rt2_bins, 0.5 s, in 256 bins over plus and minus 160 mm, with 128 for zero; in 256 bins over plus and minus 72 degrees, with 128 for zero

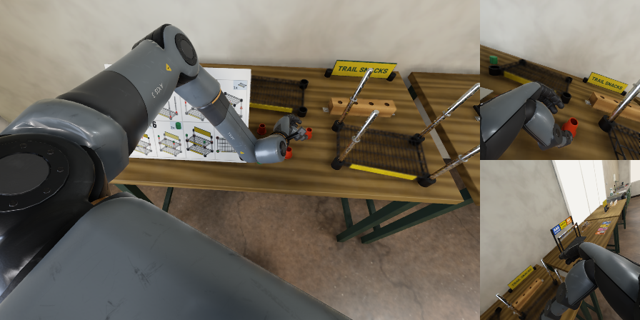R 466 -344 411, 59 61 -53, 72 -70 0, 96, tips 17 -13 122, 29 106 123, 6 107 125, -18 107 121. L 652 79 47, 60 -56 -57, -69 -72 -1, 46, tips 17 -16 123, 26 -78 125, 6 -78 124, -13 -40 66. Base. Camera 110 33 645, 47 25 -85, 47 -88 0

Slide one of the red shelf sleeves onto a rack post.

0 128 128 128 128 128 128 0 128 128 128 128 128 128 128 128 128 128 128 128 144 111 110 128 128 128 133 128 128 128 128 128 128 128 128 128 128 128 128 128 128 128
